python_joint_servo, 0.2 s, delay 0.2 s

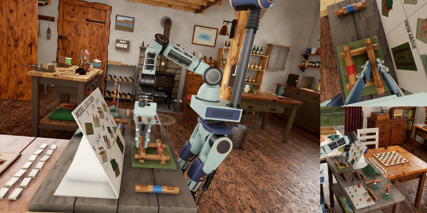R joints 10 66 61 106 -67 39 -8, 430 360 59, 0 32 -95, 100 -1 0, 22. Torso joints 411. Base. Camera 522 1283 457, -16 -96 -23, -98 13 14
arm.servo_j([0.173, 1.144, 1.072, 1.842, -1.175, 0.685, -0.141])
arm.gripper.move(0.022)
torso.move(0.411)
base.move(0.000, 0.000, 0.000)

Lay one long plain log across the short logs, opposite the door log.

arm.servo_j([0.163, 1.153, 1.054, 1.841, -1.190, 0.669, -0.131])
arm.gripper.move(0.000)
